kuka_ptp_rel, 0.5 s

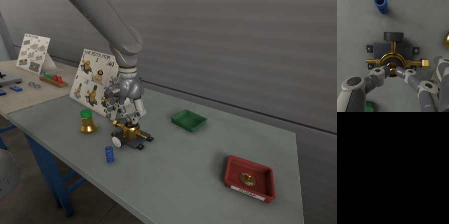R joints 69 24 44 115 -37 58 -97, 463 -244 93, 0 0 -100, 34 94 0, 8, tips 0 -17 176, 30 95 176, 0 14 178, -30 94 177. Torso joints 752. Base. Camera -55 -491 441, 86 16 -49, 21 -98 5

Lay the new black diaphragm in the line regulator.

PTP_REL {A1 -2.99, A2 -0.32, A3 -3.61, A4 0.29, A5 1.88, A6 -1.44, A7 14.33}
GRIP(0.0)
